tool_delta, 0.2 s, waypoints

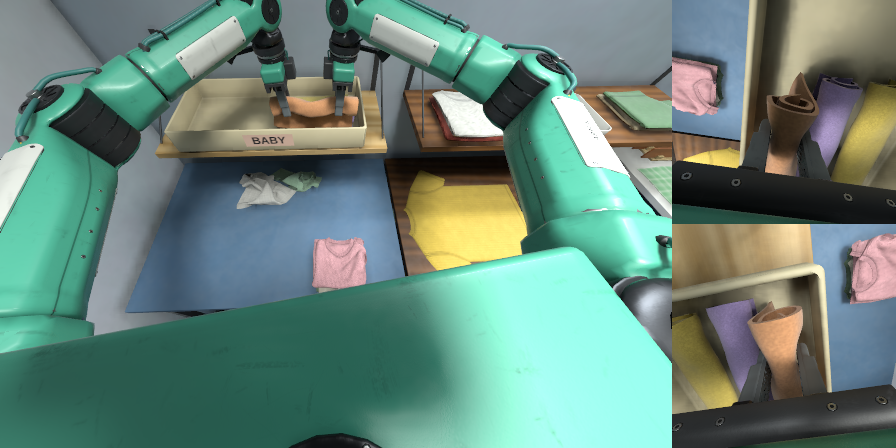R 7 377 590, -9 100 -1, 3 0 -100, 27. L -134 373 582, 9 100 1, -4 -1 100, 27. Base. Camera 806, 0 87 50, 100 0 0

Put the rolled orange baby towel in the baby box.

R501499505499500500499 L501501506500500500499 B500500500
